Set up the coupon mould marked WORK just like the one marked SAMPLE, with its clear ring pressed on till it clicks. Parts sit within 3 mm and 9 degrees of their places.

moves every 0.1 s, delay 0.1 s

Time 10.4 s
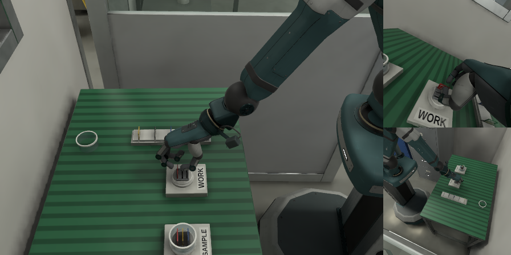C545 R490667377485595473401488511006t518532607i518562608m507544573e583555403

R499485501
R493482510501501500500
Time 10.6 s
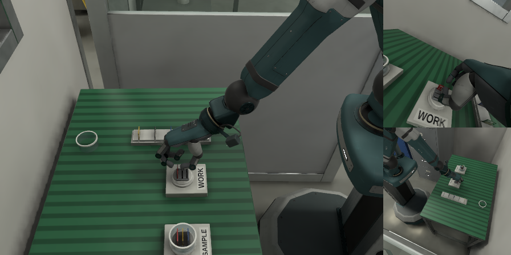C545 R490665377485595473401488511006t518532607i518562608m507544574e584554404

R481486524503503499500
R472492535504504498500
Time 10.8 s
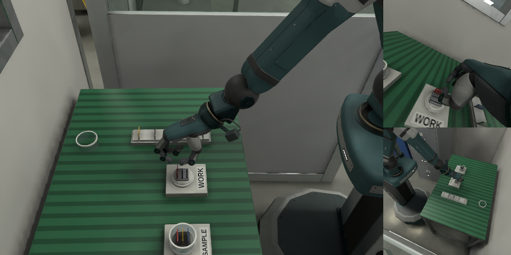C545 R489661379485595474401488512006t518532607i518562608m507544574e586553405

R468497540505504498500
R468499542505504498500
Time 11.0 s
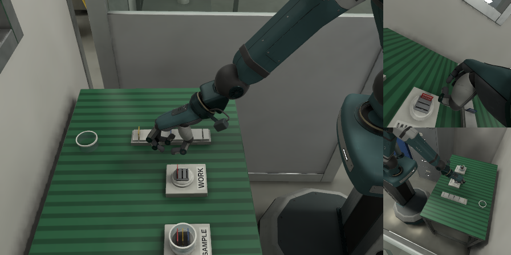C545 R483660386486596477402489514006t518532607i518562608m507544574e584554406

R468500542505504498500
R469504541504503499500
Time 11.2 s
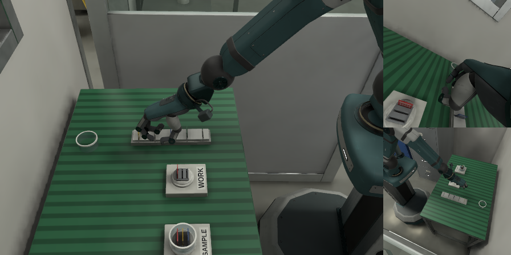C545 R476659395487597481402490517006t518532607i518562608m507544574e580556409

R471510539504503499500
R478515532503503499500
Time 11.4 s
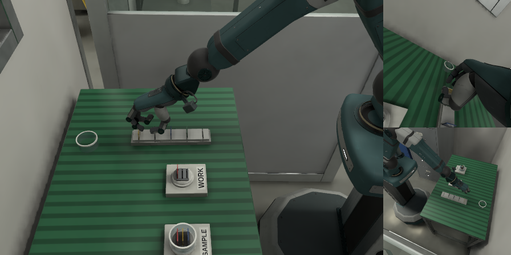C545 R469660403488598484402491519006t518532607i518562608m507544574e575559411

R487518520
R494514510
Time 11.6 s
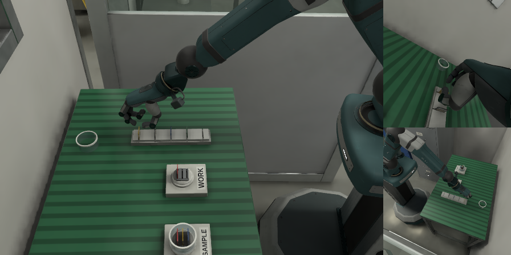C545 R464663410489598486403492521006t518532607i518562608m507544574e570563413

R498507505
hold
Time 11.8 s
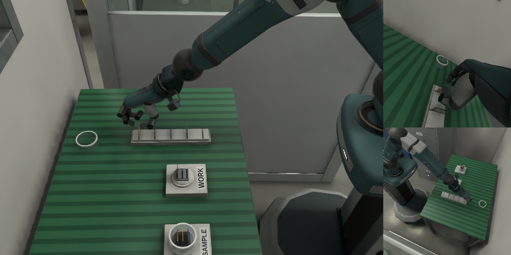C545 R462667412489599487403492521006t518532607i518562608m507544574e568565414

hold
R500500500
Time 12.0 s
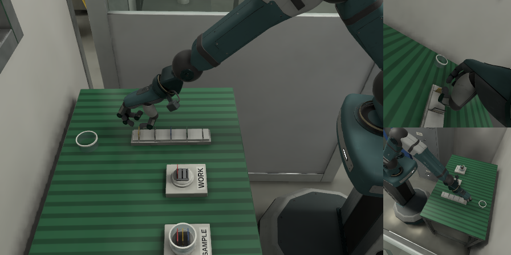C545 R462667413488599487403491521006t518532607i518562608m507544574e567565414

R500504500t500505500i501495500
R500510501
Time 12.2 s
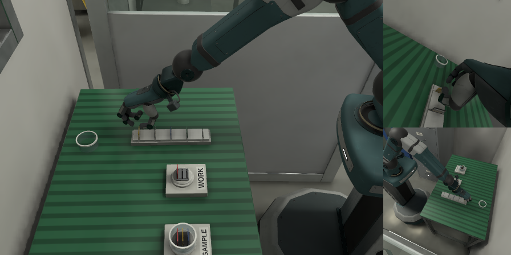C545 R462667413488598487403491521006t518532607i518562608m507544574e567565414

R500513501i500495500
R500511500i500495500
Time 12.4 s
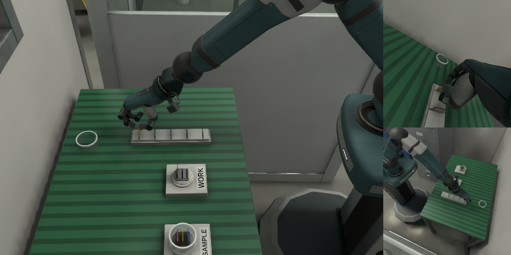C545 R462669413488599487403491521000t518536607i519558608m507544574e566566414

R500507500i500495500
Rt500496500i501495500
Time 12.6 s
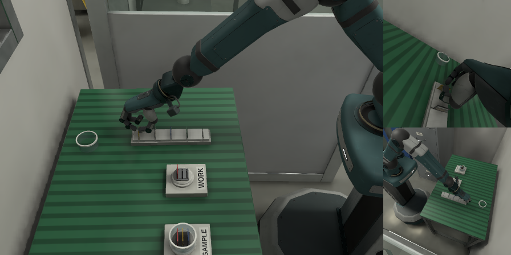C545 R462672413488598487403491521000t518537607i519556608m507544574e565567414

Rt500500499i500498499m500500499
Rt500504498i501497498m500500497
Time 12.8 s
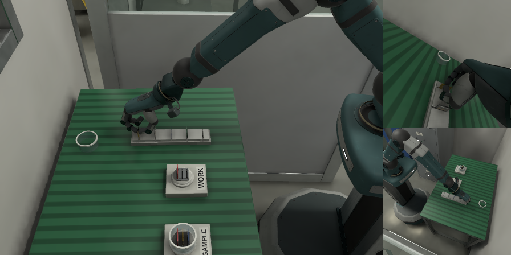C545 R462672413488599487403491521000t518536607i519553608m507544574e565567414

R500500500
Ri500497498m500500497
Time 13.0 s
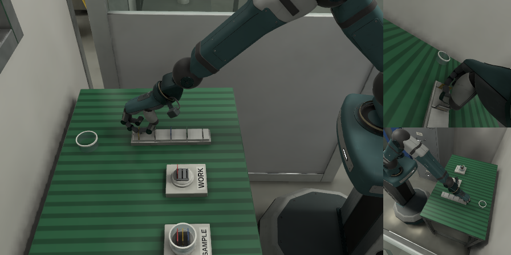C545 R462672413488598487403491521000t518537606i519552607m507544573e565567414

Rt500504499m500500497
Rm500500497
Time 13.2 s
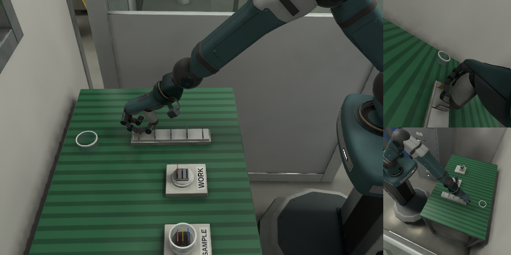C545 R462672413488598487403491521000t518538606i519552607m507544571e565567414

Rm500500497
Rm500500497
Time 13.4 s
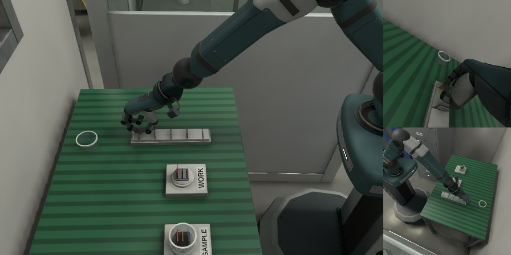C545 R462672413488598487403491521000t517538606i519552607m507544569e565567414

Rt501503498i501496498m500500497
hold
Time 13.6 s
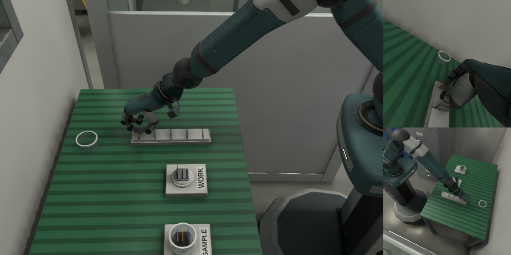C545 R462672413488598487403491521000t517538606i519552607m507544567e565567414

Rm500500497
R500498501
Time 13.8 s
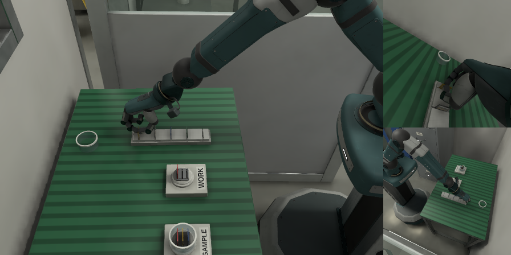C545 R462672413488598487403491521000t518538606i519551607m507544566e565567414

R500493501
R501482500t500504498m500501499
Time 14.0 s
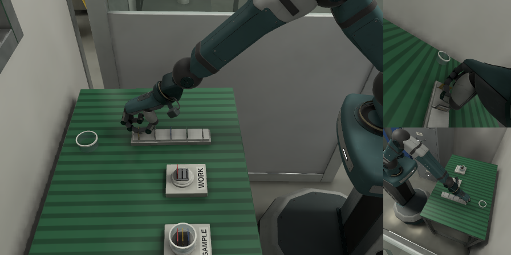C545 R462672413488599487403491521000t518538606i520551607m507544564e565567414

R502470499
R509469490499500501500
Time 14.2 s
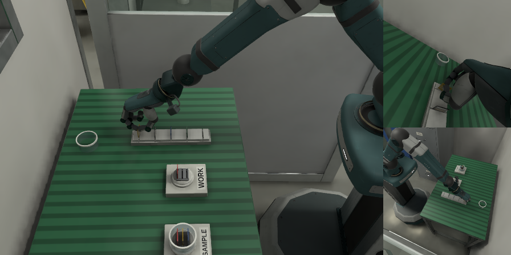C545 R462669413488599487403491521000t518538606i520551607m507544563e567566414

R521479475497499503500
R530489464496497505500
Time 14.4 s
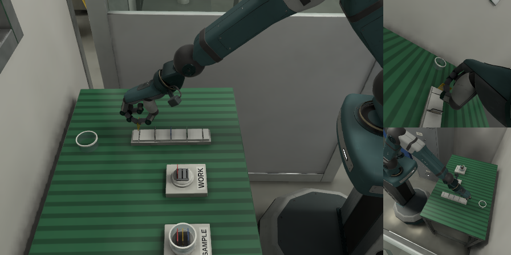C545 R464662411487598487403491521000t518538606i520551607m507545563e571562414

R534496460496496506500
R536500458495496506500
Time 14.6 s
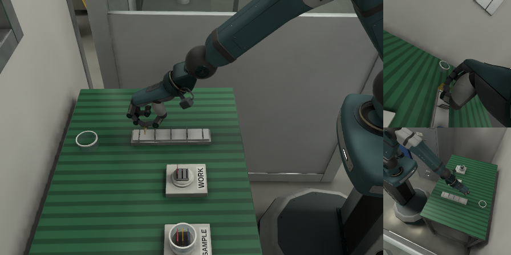C545 R470659404484597484403487520000t518538606i520551607m507545563e577558411

R536500457495495505500
R536501456494495505500
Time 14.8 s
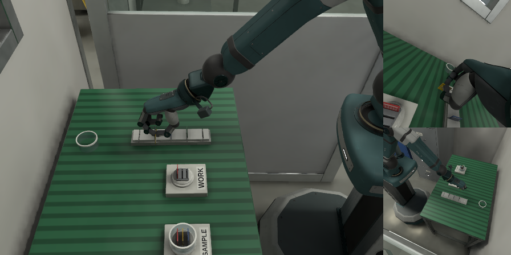C545 R478659395480596480403483517000t518538606i520551607m507545563e582555409

R535503457494495505500
R528508466495495503500
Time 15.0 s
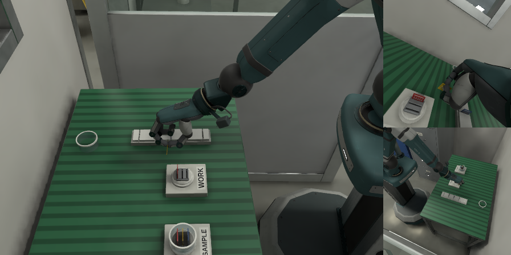C545 R486659386477594475403480515000t518538606i520551607m507545563e586553407

R516515480497497501500
R505515490
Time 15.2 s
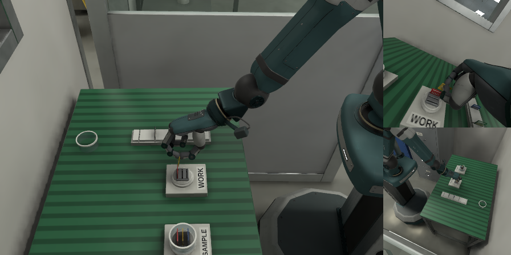C545 R492660379475592471403477512000t518538606i520551607m507545563e589552405

R501508496
hold
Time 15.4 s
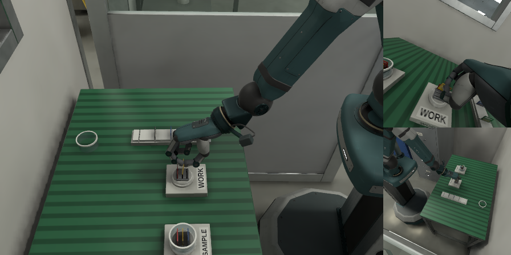C545 R493664376475592470403477511000t518538606i520551607m507545563e586553404

hold
hold
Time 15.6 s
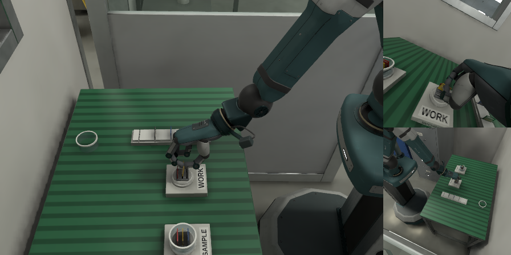C545 R493664376475592470403477511000t518538606i520551607m507545563e586553404

R500502500
R500504500
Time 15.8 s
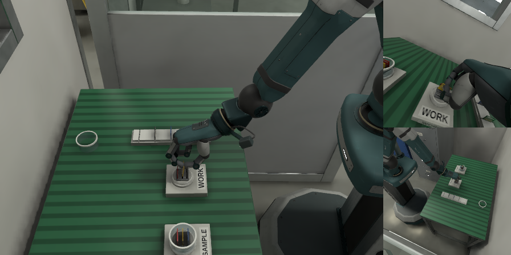C545 R493664376475592470403477511000t518538606i520551607m507545563e586553404

R500505500
R500505501
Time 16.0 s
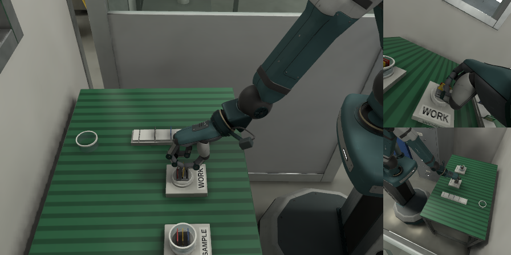C545 R493665376475592470403477511000t518538606i520551607m507545563e586553404

R500504503
R500502503
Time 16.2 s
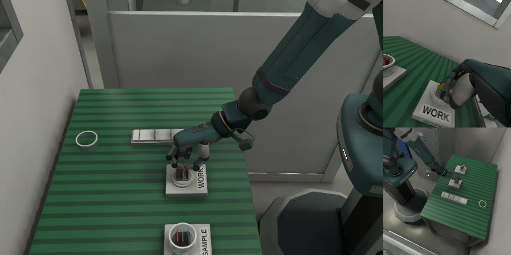C545 R493666376475592470403477511000t518538606i520551607m507545563e585554403

R500501502
R500501501500500500500
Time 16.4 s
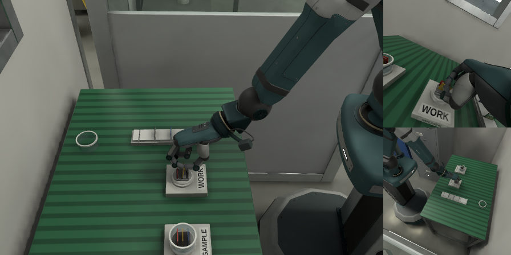C545 R493667377475592470403477512000t518538606i520551607m507545563e584554403

hold
hold
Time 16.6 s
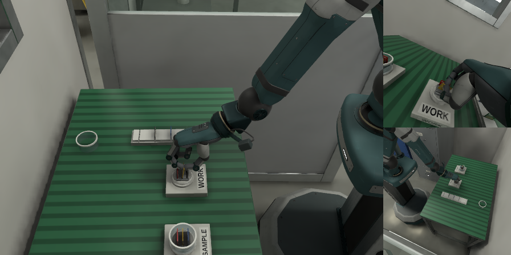C545 R493667377475592470403477512000t518538606i520551607m507545563e584554403

hold
Rt501502499i500498499
R500499500t500500499i500499500
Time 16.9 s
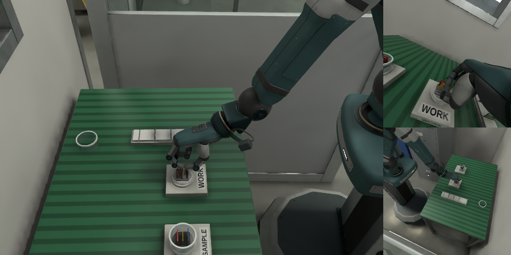C545 R493667377475592470403477512000t518538606i520551607m507545563e584554403

Rt500498500i500502500
Rt500495501i500504500
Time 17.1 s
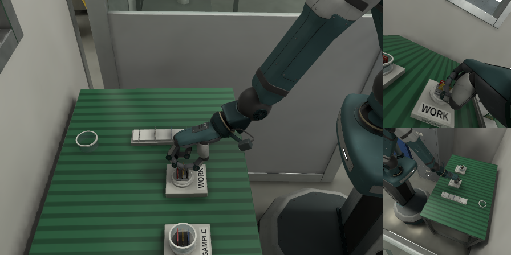C545 R493667377475592470403477512000t518538606i519551607m507545563e584554404

Rt500492502i499510500m500499503
Rt500495500m500499507
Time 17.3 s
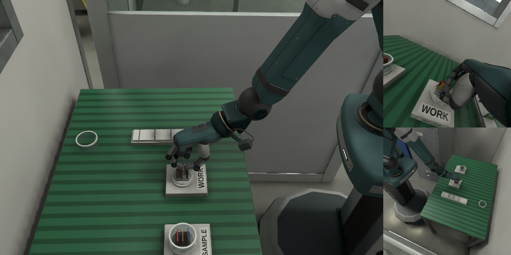C545 R493667377475592470403477512000t518536606i519553607m507545563e584554404

Rt500499500m500498507
Rm499500506
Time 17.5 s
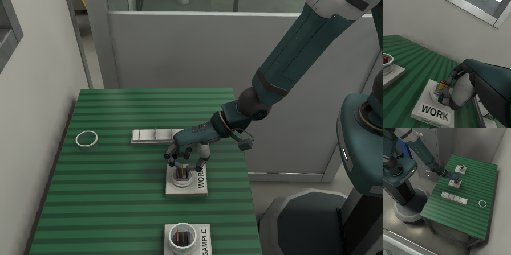C545 R493667377475592470403477512006t518531607i519560607m507544566e584554404

R500499501m499500505
hold
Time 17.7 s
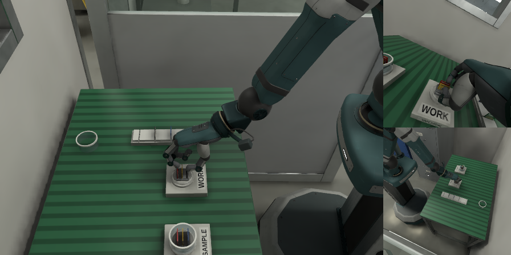C545 R493667377475592470403477512006t518532607i519561607m507543570e584554404

R500497500
R500496500
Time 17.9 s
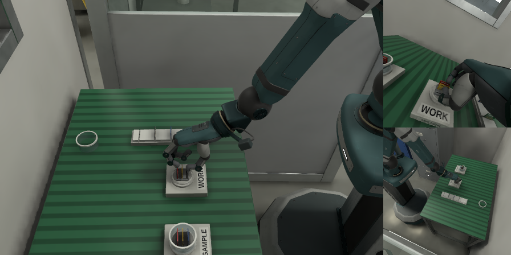C545 R493667377475592470403477512006t518532607i518562607m506543573e584554404

R500491501
R500484504501500499500
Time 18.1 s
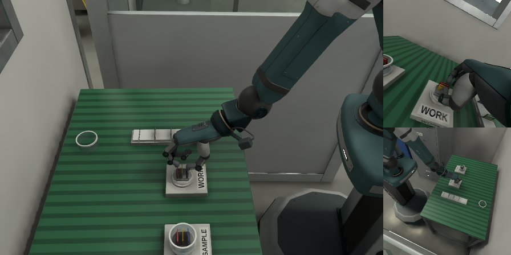C545 R493666377475592470403477512006t518532607i518562607m506543574e585553404

R496483516502502498500
R491488534505504495500
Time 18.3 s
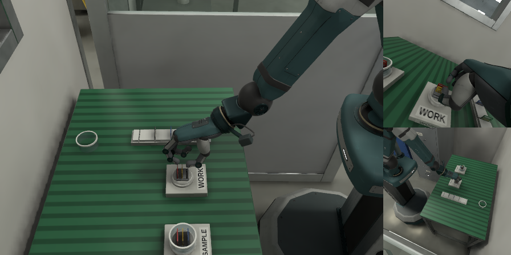C545 R493662378475592471403478512006t518532607i518562607m506543574e588552405

R487494546506505493500
R486498551507506493500
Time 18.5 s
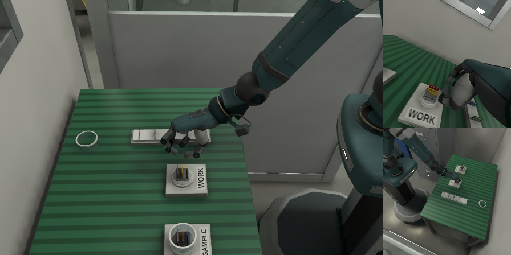C545 R492660385478594475403481514006t518532607i518562607m506543574e590551407

R486503552506506493500
R487509551505505493500
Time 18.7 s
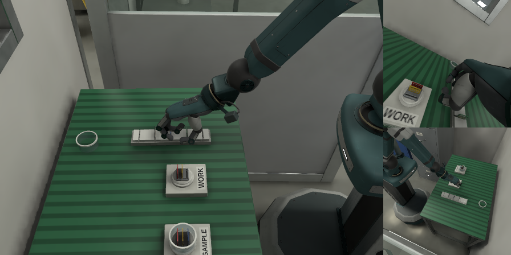C545 R489659395482596480403485517006t518532607i518562607m506543574e589551409

R490515542504504495500
R494519527502503498500
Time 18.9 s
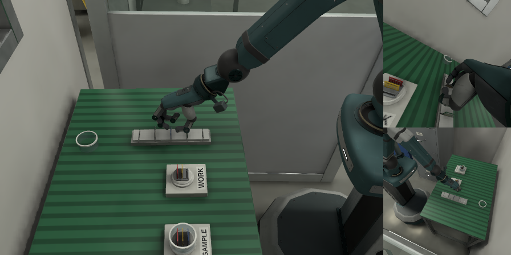C545 R486661406486598484403490521006t518532607i518562607m506543574e586553412

R497515514501502499500
R499507507
